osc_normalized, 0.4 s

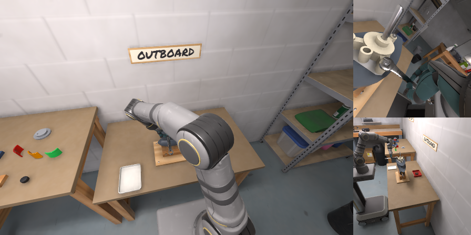R 424 98 298, 0 0 -100, -14 -99 0, 2, tips 16 29 90, 15 50 93, 6 37 58. Base. Head -12 44. Camera 20 142 817, 70 -15 -69, -21 -98 0

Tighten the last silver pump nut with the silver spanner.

[0.001, -0.025, 0.004, 0.004, 0.009, 0.158, 1.00, 0.000, 0.000, 0.000, 0.000, 0.000, 0.000, 0.000, 0.000, 0.000, 0.000, 0.000, 0.000, 0.000, 0.000]
